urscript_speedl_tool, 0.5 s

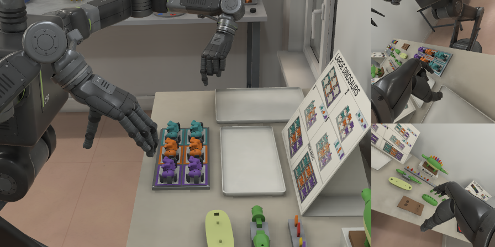R -137 493 892, 0 100 0, 99 0 -12, 96, tips 15 -12 123, 21 106 124, 4 106 125, -13 107 122, -28 104 102. L 55 682 1637, 0 100 0, 55 0 84, 40, tips 15 -9 125, 15 -85 126, 7 -44 74, -10 -40 66, -22 -39 59. Base. Camera 827, -2 46 89, 100 4 0

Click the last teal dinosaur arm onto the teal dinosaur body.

speedl(in_tool([0.000, 0.000, 0.000, 0.00, 0.00, 0.00]), a=5) # right
rq_move(0) # right
set_thumb([0.000, 0.000, 0.000]) # right
set_index([0.000, 0.000, 0.000]) # right
set_middle([0.000, 0.000, 0.000]) # right
set_ring([0.000, 0.000, 0.000]) # right
set_little([0.000, 0.000, 0.000]) # right
speedl(in_tool([0.000, 0.002, 0.004, 0.01, 0.00, -0.03]), a=5) # left
rq_move(149) # left
set_thumb([0.000, 0.000, 0.000]) # left
set_index([0.000, 0.000, 0.000]) # left
set_middle([0.000, 0.000, 0.000]) # left
set_ring([0.000, 0.000, 0.000]) # left
set_little([0.000, 0.000, 0.000]) # left
set_base([0.000, 0.000, 0.000])
